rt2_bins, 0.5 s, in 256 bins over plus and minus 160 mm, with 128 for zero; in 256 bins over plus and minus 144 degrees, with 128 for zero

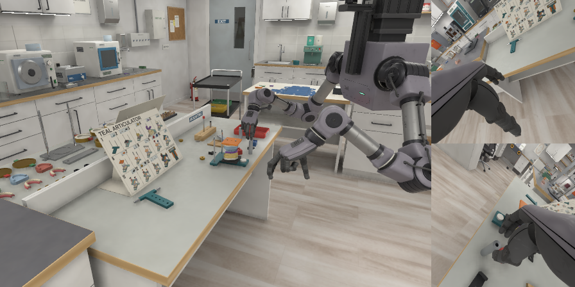R 451 -292 105, 1 2 -100, 49 87 2, 38, tips 15 20 125, 23 73 125, 5 73 125, -11 40 66, -27 38 60. L 470 360 214, 0 0 -100, -98 17 0, 96, tips 15 10 124, 26 -103 125, 5 -104 125, -11 -40 66, -27 -37 59. Base. Camera 776 1158 650, -8 -93 -37, -100 9 0

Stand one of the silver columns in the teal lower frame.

0 128 129 110 128 128 128 155 128 128 128 128 128 128 128 128 128 128 128 128 128 128 128 128 128 128 128 128 128 0 128 128 128 128 128 128 128 128 128 128 128 128 128 128 128 128 128 128
